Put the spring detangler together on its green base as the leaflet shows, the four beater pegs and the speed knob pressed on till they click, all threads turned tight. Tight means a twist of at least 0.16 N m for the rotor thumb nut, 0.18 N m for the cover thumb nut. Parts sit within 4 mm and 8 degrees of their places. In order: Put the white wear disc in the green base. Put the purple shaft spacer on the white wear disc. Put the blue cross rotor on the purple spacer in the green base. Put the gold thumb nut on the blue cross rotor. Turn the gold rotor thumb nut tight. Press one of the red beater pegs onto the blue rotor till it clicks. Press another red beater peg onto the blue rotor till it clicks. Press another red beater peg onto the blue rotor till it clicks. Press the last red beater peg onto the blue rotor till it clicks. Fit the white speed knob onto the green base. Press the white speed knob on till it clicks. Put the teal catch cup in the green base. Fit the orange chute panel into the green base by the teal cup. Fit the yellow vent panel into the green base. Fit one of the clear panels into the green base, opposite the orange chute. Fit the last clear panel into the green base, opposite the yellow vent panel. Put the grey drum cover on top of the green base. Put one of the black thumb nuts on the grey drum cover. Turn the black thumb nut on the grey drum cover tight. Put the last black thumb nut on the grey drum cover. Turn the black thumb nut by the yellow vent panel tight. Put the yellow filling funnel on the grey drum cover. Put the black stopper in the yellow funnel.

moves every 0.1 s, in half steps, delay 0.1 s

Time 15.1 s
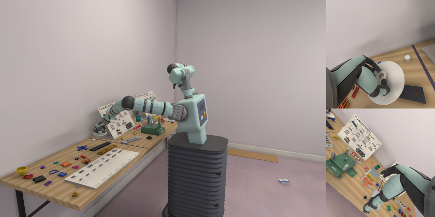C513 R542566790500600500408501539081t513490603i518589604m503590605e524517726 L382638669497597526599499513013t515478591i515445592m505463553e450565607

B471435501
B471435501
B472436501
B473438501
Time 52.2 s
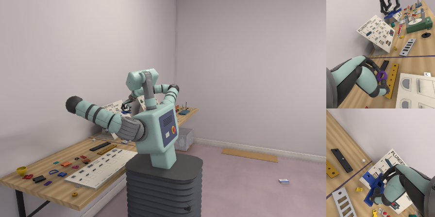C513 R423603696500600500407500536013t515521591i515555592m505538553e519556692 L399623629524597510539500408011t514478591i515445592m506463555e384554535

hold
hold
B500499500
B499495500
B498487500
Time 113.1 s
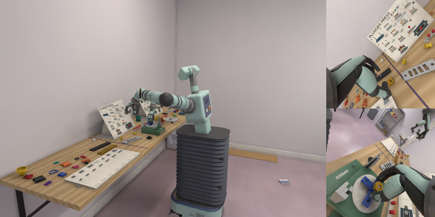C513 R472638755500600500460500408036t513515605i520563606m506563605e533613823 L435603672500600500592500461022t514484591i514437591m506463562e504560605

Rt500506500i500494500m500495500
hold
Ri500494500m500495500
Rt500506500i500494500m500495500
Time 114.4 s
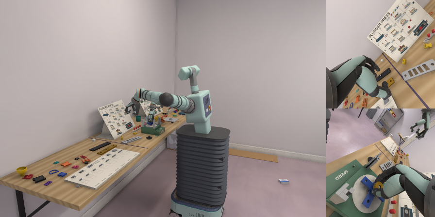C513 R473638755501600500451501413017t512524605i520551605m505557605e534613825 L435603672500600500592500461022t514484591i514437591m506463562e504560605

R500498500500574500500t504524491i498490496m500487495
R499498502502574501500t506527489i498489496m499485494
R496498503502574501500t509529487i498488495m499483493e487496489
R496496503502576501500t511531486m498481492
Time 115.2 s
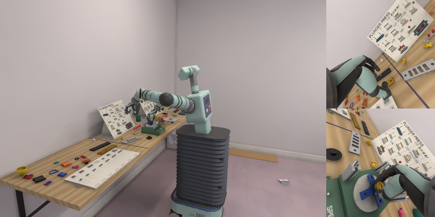C513 R472638753501600500400501496014t506526604i521546604m507560606e528610820 L435603672500600500592500461022t514484591i514437591m506463562e503559605

R500496513502530501500t501524488i498493497m497480492
Rt496514493
R511496510502502501500i497489496m500484493
Rt495513493i497488495m500484493
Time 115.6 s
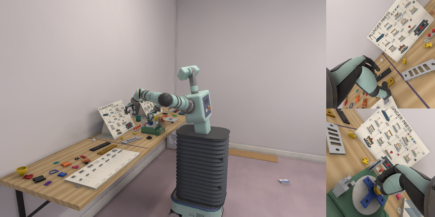C513 R470638753500600499403500523000t522542599i520547604m504554605e525608816 L434603672500600500592500461022t514484591i514437591m506463562e503559605

hold
R505496503500500500500
hold
Rt495513493i498487495m499483493
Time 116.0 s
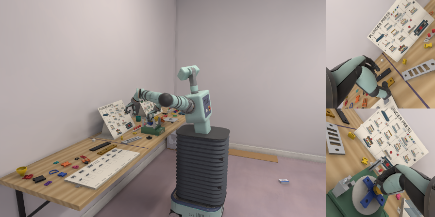C513 R470638753499600500403500523000t522544599i519547604m505553605e524608816 L435603672500600500592500461022t514484591i514437591m506463562e503560605

hold
Rt497511494i498488495m500485493
Rt494498500i499496498m500493496
Rt491481505i500509500m501504499
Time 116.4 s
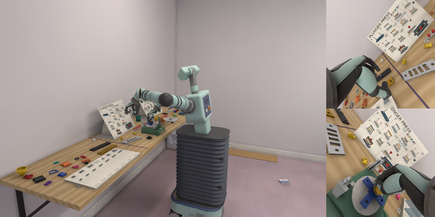C513 R470638753499600500403499523000t522544599i520548605m505553606e524608816 L435603672500600500592500460022t514484591i514437591m506463562e504560605

Rt491471505i501514500m499510499
Rt490470506i501514501m500510500
Rt488469505i500509501m500508500
Rt488475502i500503500m500503500
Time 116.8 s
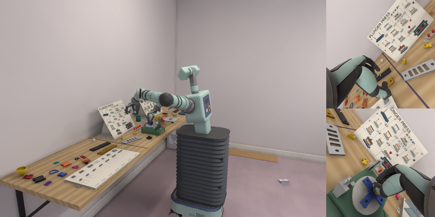C513 R471637753499600500403499523018t520530602i520560605m505561605e524608816 L435603672500600500592500461022t514484591i514437591m506463562e504560605

Rt497494501m501500500
Rt501503500m500499500
Rt503507500
hold
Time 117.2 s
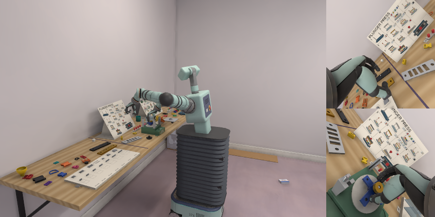C513 R471638754500600500403500523040t510510605i520563605m506564605e524608816 L435603672500600500592500461022t514484591i514437591m506463562e503560605

hold
hold
Li500500501
Lt500503505i500496507m499500507
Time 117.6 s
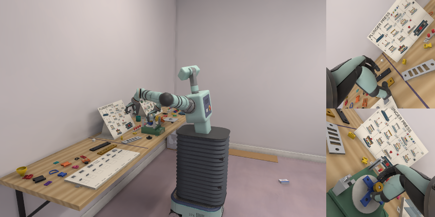C513 R471638754500600500403500523036t512515604i520563605m505563605e524608816 L435603672500600500592500461022t514484591i514437591m506463562e503560605

Lt501511512i501486513m499493524
Lt500520513i504479512m499471539
Lt500522508i504480506m501452535
Lt499516501m501459520
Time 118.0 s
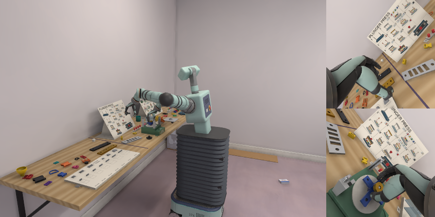C513 R471638754500600500403500523036t512515604i520563605m505563605e524608816 L435603672500600500592500461062t514502605i516415605m505441601e503560605

Lt499508499i504496499m501474504
Lt499504499m500486499
hold
Lm500495500
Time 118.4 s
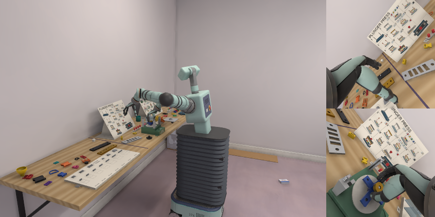C513 R471638754500600500403500523036t512515604i520563605m505563605e524608816 L435603672500600500592500461081t513510603i520414605m505413605e503560605

R504490502 L504498506t500497501i500502500m500506500
R504472504501500498500 L504506524500504500500t500491501i500508500m500512500
R509456509 L505514545500508500500t500489501i500509500m500512500
R512448517 L504524564500510500500t500488500m500512500
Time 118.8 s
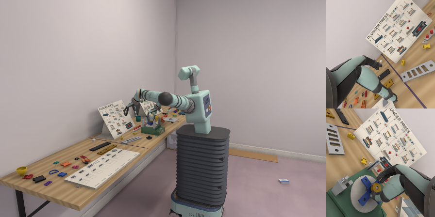C513 R471634754501600500403500523036t512515604i520563605m505563605e524606816 L435605676500600500591500459073t513505605i520420607m505419605e502559606

R514450529 L505532580500512500500t500489500i500507499m500512500
R520462546 L505534589499514502500t500488500i500509499m500512500
R530472562 L503534593501516503500t500487500i500510500m500512500
R537474579500502500500e553494560 L505536594502516501500t500488500i500511500m500511500e440480571
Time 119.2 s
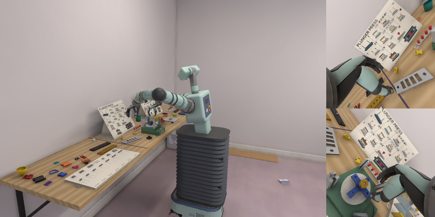C513 R475625762500600500403500523036t512515604i520563605m505563605e526599822 L435612693500600499587500450047t513491605i520430605m505433605e491553616

R542474590e567496567 L506536592502514501500t500490500i500510500m500505500e442484576
R544474596e578494568 L504536591502514501500t500497500i500505500m500504500e445492580
R544474596e585492562 L504536591502516501500t500497500i500504500
R544474596e590492556 L504536591502516501500m500503500
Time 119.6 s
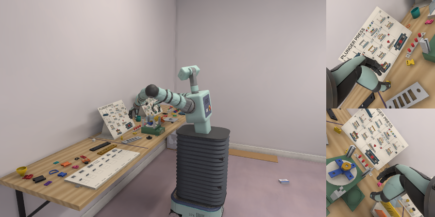C513 R483620782500600500403500524036t512515604i520563605m505563605e540597836 L435621713500600499581499441029t513482605i520440605m505441605e479550632

R544472596e596490550 L504536591502514501500t499500500i500501500m500501500
R544472596e598488542 L504536591502514501500t500499500
R544472596e599486534 L502536590501516503500t500499500m500499500
R543474593e598484527 L502536590501516503500
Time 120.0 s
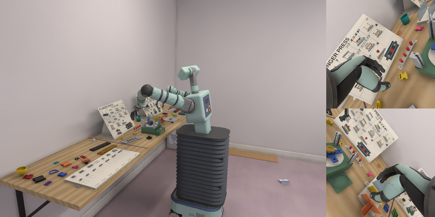C513 R493615803500600500403500524036t512515604i520563605m505563605e561595848 L436630733501600499573499432026t513481605i520442606m505443605e470552650

R543474593e598482518 L502534590502514501500
R543472593e596480510 L501534588502514501500
R543472593e586482502 L503532584502514501500
R543474593e577486498 L503530571502512501500
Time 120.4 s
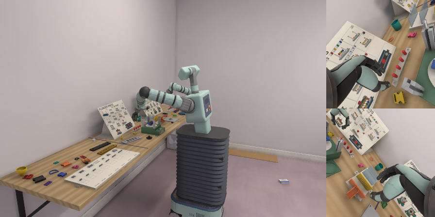C513 R502609824500600500403500524036t512515604i520563605m505563605e584590852 L436638753501600499565499424026t513480605i520441606m505442605e465558669

R541474588e567492495 L500522558501510503500
R536476576 L499514542
R530480562 L499508524504504502500
R522486545 L500502509
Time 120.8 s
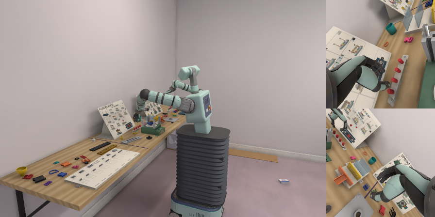C513 R510604842500600500403500524036t512515604i520563605m505563605e599588851 L436644765500600499561499420026t513480605i520441606m505442605e464565681

R513490527502500501500
R508494511
hold
hold
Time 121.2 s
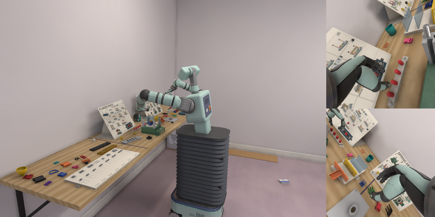C513 R512603848500600500403500524036t512515604i520563605m505563605e602589850 L436644766500600500560500420026t513480605i520441606m505442605e464566682

hold
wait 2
R501496494 L501498494
L499498493
R500496496
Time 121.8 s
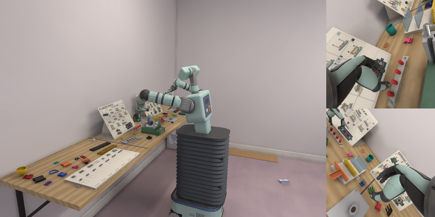C513 R512603848500600500403500524036t512515604i520563605m505563605e602589850 L436644766500600500560500420026t513480605i520441606m505442605e464566682

hold
hold
L501514498
L500534500
L500546500498500499500
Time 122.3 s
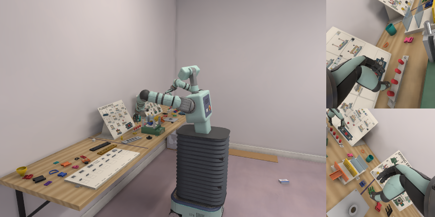C513 R512603848500600500403500524036t512515604i520563605m505563605e602588850 L435646766500600500560500420026t513480605i520441606m505442605e464567682

L499550497
L501540498
L501526498
L504512497
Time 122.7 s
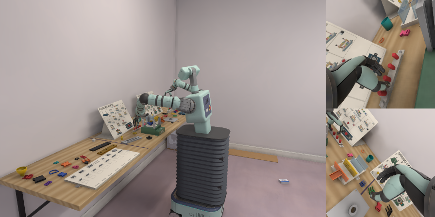C513 R512603848500600500403500524036t512515604i520563605m505563605e602588850 L435656766500600499560499420026t513480605i520441606m505442605e463574685

hold
hold
hold
Lt500494500i500506500m500505500
hold
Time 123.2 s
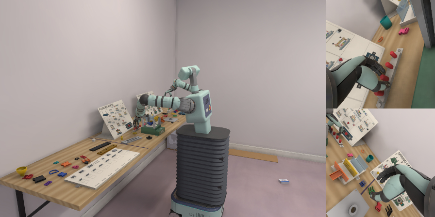C513 R512603847500600500403500524036t512515604i520563605m505563605e602588850 L435658766500600499560499420026t513480605i520441606m505442605e463576685

Li500506500m500505500
Lt500495500i500506500m500505500
Lt500495500i500506500m500505500
Lt500495500i500506500m500505500
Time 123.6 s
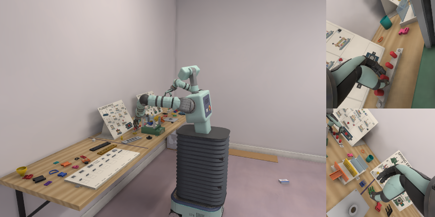C513 R512603847500600500403500524036t512515604i520563605m505563605e602588850 L435658766500600499560499420014t513474605i520448606m505448605e463576685

Lt500498500i500507500m500506500
Lt500496499i500503499m500502499
Lt501491497i499504498m500503498
Lt501486495i498504497m500504497
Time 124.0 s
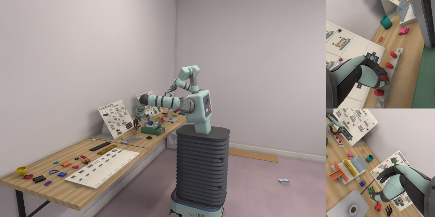C513 R512603848500600500403500524036t512515604i520563605m505563605e602588850 L435658766500600499560499420008t513472605i521453606m505451606e463576685

Lt501486495m500505497
Lt501487496i498507498m500507497
Lm499508497
Li499508497
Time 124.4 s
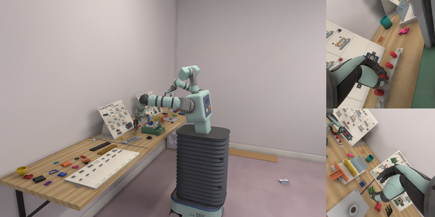C513 R512603847500600500403500524036t512515604i520563605m505563605e602588850 L435658766500600499560499420006t513470604i520452606m506450605e463576685

hold
L501490498
L501478498
L502460496
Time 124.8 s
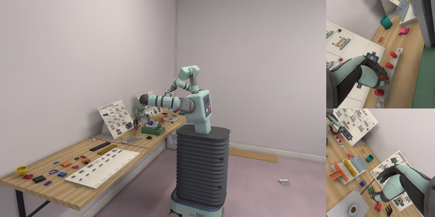C513 R512603847500600500403500524036t512515604i520563605m505563605e602588850 L435657766500600499560499420006t513470605i520454605m505451605e463575685

L502442496
L506434496500498500500e505458494
L517430497500496500500e508452497
L531434495500490500500e511448496
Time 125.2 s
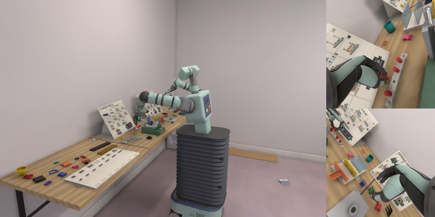C513 R512603847500600500403500524036t512515604i520563605m505563605e602588850 L436647766500600499560499420006t513470605i520454605m505451605e464568683

L550448494500482500500
L566458493500474500500
L582462492500470500500
L589464491500468500500
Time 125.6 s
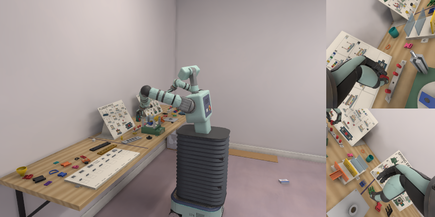C513 R512603848500600500403500524036t512515604i520563605m505563605e602588850 L445635765500600500570500429005t513470605i520454605m505451606e467556682

L591464492500466500500
L587470492500468500500
L577480494500470500500
L563500494498476499500e533472550
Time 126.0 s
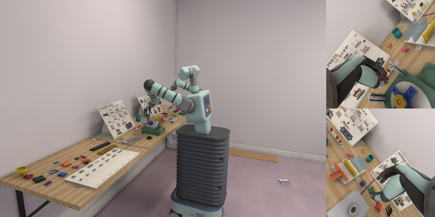C513 R512603847500600500403500524036t512515604i520563605m505563605e602588850 L464628764499600501585501448005t513470605i520454605m505451606e473546688

L547526495498482499500
L529538496500490500500
L513534497501496498500
L504522496
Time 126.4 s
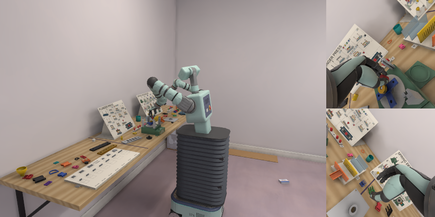C513 R512603848500600500403500524036t512515604i520563605m505563605e602588850 L475632763499600500592501460005t513470605i520454605m505451606e477543697

hold
hold
hold
L501500498497500501500
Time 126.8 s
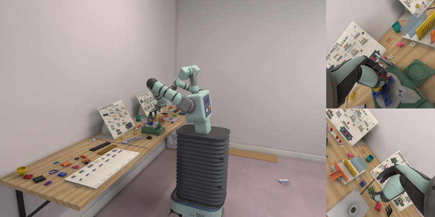C513 R512603847500600500403500524036t512515604i520563605m505563605e602588850 L475636763500600500592500460005t513470605i520454605m505451606e477545698

L500504500490500502500
L500506500490500502500
L502506501
L501508498
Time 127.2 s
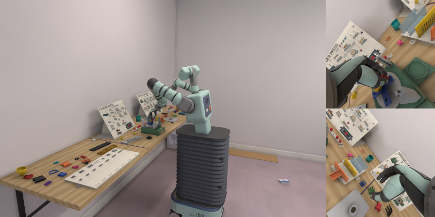C513 R512603848500600500403500524036t512515604i520563605m505563605e602588850 L475637763499600495592499460005t513470605i520454605m505451606e478546701

L502508496
L502506496
hold
hold
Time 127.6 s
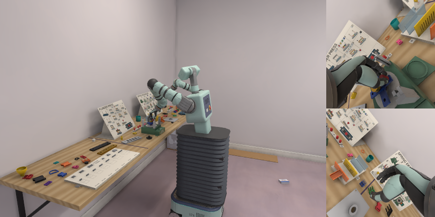C513 R512603847500600500403500524036t512515604i520563605m505563605e602588850 L475638763499600495592499460005t513470605i520454605m505451605e478547702

L501508498t501484494m500508496
L502512496t501482493i498507498m500509496
L500516496
L500518496i498508497m500510495
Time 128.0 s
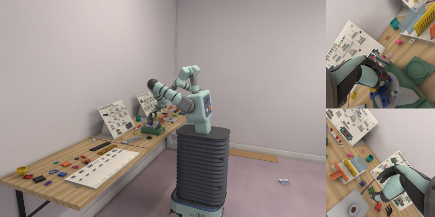C513 R512603847500600500403500524036t512515604i520563605m505563605e602588850 L475639764499600495592499460005t513470604i520454605m505451605e478547702

L502516496
hold
hold
L500500496
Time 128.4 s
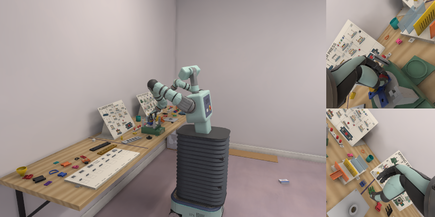C513 R512603847500600500403500524036t512515604i520563605m505563605e602588850 L475640764498600495592500460004t513469604i521455605m505451605e477548702

L502492496t501486495i498505498m500508497
Lt500495499i499502499m500503499
L502494496t500501500i500500499m500500499
Lt500501500i500499500m500499500
